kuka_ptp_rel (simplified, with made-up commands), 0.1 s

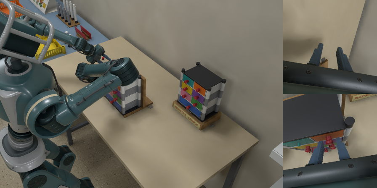R joints 119 17 -115 130 -120 79 -61, 419 -44 185, 69 -2 -73, -2 -100 1, 31. L joints 98 59 -117 106 -127 37 -39, 569 260 97, 65 -18 -74, 70 -22 68, 34. Torso joints 403. Base. Camera -139 -985 1088, 47 59 -66, 79 -61 2

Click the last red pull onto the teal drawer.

R: PTP_REL {A1 0.67, A2 1.24, A3 1.44, A4 0.91, A5 2.46, A6 0.20, A7 0.15}
L: PTP_REL {A1 -0.91, A2 1.73, A3 0.78, A4 -3.81, A5 8.84, A6 -2.85, A7 -1.41}
